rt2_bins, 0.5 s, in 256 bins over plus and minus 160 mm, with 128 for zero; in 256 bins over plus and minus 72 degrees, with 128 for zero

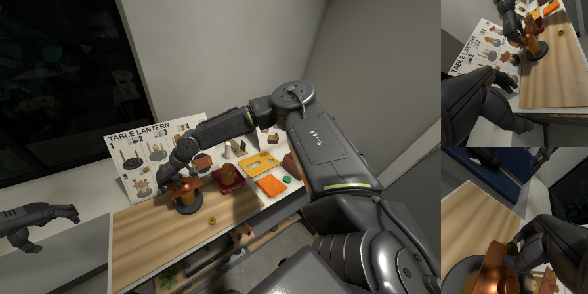R 486 -36 138, 0 -1 -100, 20 98 -1, 11, tips 13 23 104, 13 56 105, 6 36 54, -8 34 49, -18 33 44. L 439 235 206, 0 -1 -100, -52 85 0, 60, tips 13 -3 105, 20 -76 105, 5 -76 105, -9 -34 55, -18 -33 50. Base. Camera 127 -40 590, 67 -37 -64, -49 -87 0

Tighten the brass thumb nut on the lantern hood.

0 129 128 128 128 129 102 255 128 128 128 128 128 128 128 129 128 128 129 127 128 129 128 128 128 128 128 128 128 63 128 128 128 128 128 128 128 128 128 128 128 128 128 128 128 128 128 128
